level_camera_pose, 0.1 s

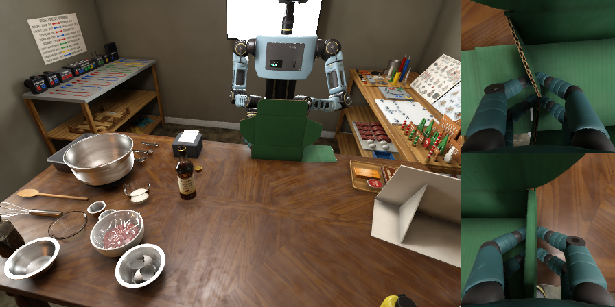R 95 656 1025, -7 76 -65, -99 0 11, 3, tips 19 -16 128, 19 3 128, -19 2 127, -19 -17 128. L 314 669 1015, -6 94 -34, -98 1 20, 0, tips 20 2 128, 19 -10 129, -19 -7 128, -19 6 128. Base. Camera 1581, -1 56 83, 100 1 0
R524664506493576435401500511003t500500500i500500500m500500500r500500500 L578667504494594466402501520000t500500500i500500500m500500500r500500500 B500500500

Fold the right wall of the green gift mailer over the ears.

R525667506493577436401500510000t499510496i500483489m500483490r500509497 L579671504493594467402500520000t498477485i500536475m500531478r500470478
